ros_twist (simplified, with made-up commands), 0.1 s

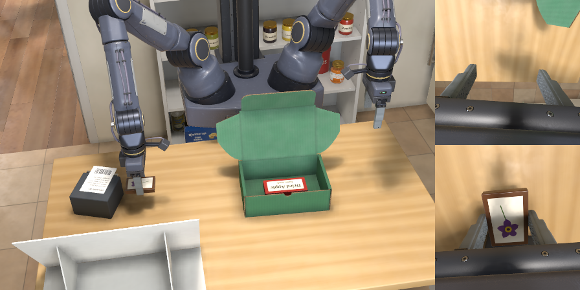R 387 -401 85, 0 0 -100, 99 -12 0, 57. L 439 264 260, 0 0 -100, -99 10 0, 88. Base. Camera 1670 -325 1218, -78 10 -62, 16 99 -5

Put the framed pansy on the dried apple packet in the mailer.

right_twist: {linear: {x: 0.016, y: 0.089, z: 0.017}, angular: {x: 0.00, y: 0.00, z: 0.00}}
right_gripper: {position: 0.043}
left_twist: {linear: {x: 0.000, y: 0.000, z: 0.000}, angular: {x: 0.00, y: 0.00, z: 0.00}}
left_gripper: {position: 0.088}
cmd_vel: {linear: {x: 0.000, y: 0.000}, angular: {z: 0.00}}
